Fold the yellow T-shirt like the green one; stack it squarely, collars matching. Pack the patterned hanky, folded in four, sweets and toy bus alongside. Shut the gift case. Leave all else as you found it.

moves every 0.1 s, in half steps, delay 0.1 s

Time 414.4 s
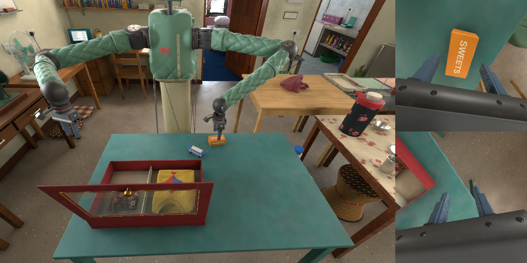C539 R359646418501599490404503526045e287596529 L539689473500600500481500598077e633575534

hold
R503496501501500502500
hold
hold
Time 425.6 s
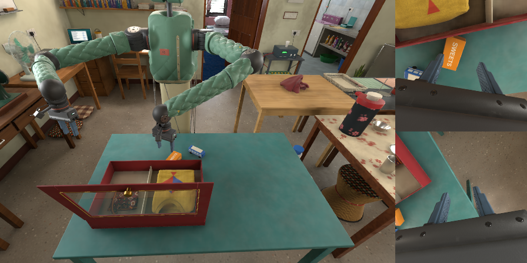C539 R359645418500600490403503525045e287597529 L469673426499600499409500541064e575575485

L516550511502506499500
L516550510500504500504
L516548510500504500500e493534498
L516548511500504500500e490532495
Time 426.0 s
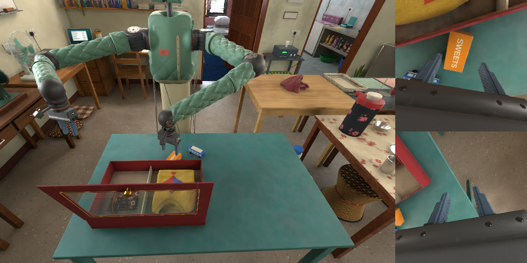C539 R359646418500600490403503525045e287597529 L473684428499600500410499544072e577581486

L511526507
L504512505
L500492500
hold
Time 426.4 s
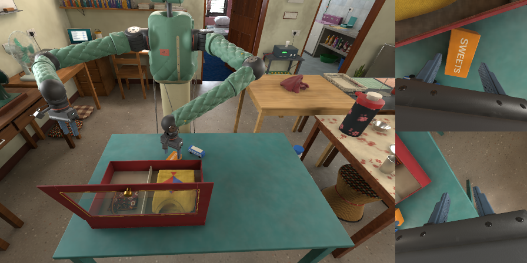C539 R359645418500600490403503525045e287597529 L474689429499600500411499546072e577583486

hold
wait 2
L504496501
hold
hold
